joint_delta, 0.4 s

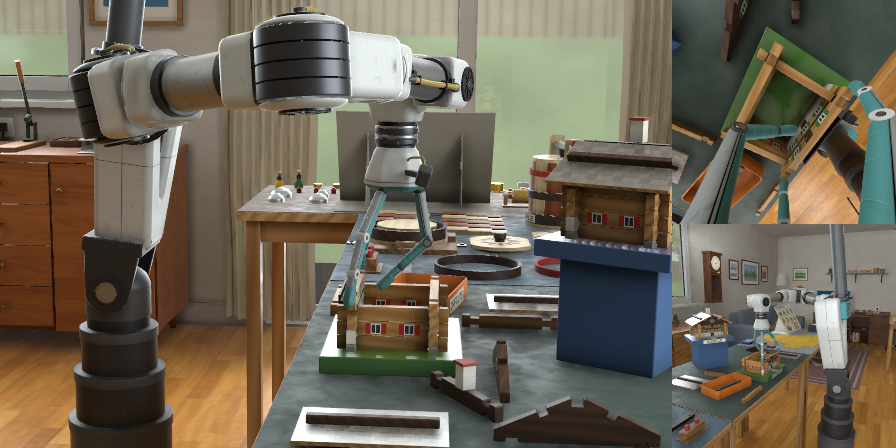R joints 110 49 -101 118 -84 86 70, 432 -137 91, -1 -1 -100, -100 4 1, 145, tips 0 17 189, 95 54 194, -95 54 194. Torso joints 252. Base. Camera 432 -1606 425, -5 99 -16, 100 6 1

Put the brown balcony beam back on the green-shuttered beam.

R493500497501492494501485t500500500i484498506m517497506 B500500500
